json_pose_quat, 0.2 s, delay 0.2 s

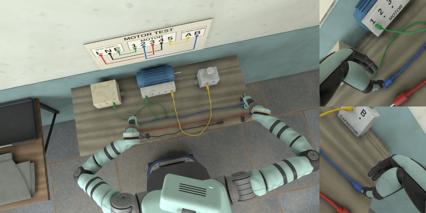R 420 -439 55, 0 0 -100, 100 -1 0, 26, tips 13 20 104, 18 59 105, 3 58 105. L 435 160 56, 0 0 -100, -100 2 0, 26, tips 13 -20 104, 18 -59 105, 3 -59 105. Base. Camera 196 33 1485, 21 -1 -98, -20 -98 -3
{"right": {"position": [0.420, -0.439, 0.055], "rotation": [0.000, 0.711, 0.703, 0.001], "gripper": 0.026, "thumb": [0.013, 0.020, 0.104], "index": [0.018, 0.059, 0.105], "middle": [0.003, 0.058, 0.105]}, "left": {"position": [0.435, 0.160, 0.056], "rotation": [0.000, -0.699, 0.715, -0.002], "gripper": 0.026, "thumb": [0.013, -0.020, 0.104], "index": [0.018, -0.059, 0.105], "middle": [0.003, -0.059, 0.105]}, "base": [0.000, 0.000, 0.000]}

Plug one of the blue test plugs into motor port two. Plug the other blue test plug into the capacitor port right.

{"right": {"position": [0.419, -0.438, 0.026], "rotation": [0.001, 0.697, 0.717, -0.002], "gripper": 0.017, "thumb": [0.013, 0.027, 0.103], "index": [0.018, 0.054, 0.104], "middle": [0.003, 0.055, 0.104]}, "left": {"position": [0.432, 0.160, 0.026], "rotation": [0.000, -0.692, 0.722, -0.001], "gripper": 0.018, "thumb": [0.013, -0.027, 0.103], "index": [0.018, -0.054, 0.104], "middle": [0.003, -0.056, 0.104]}}
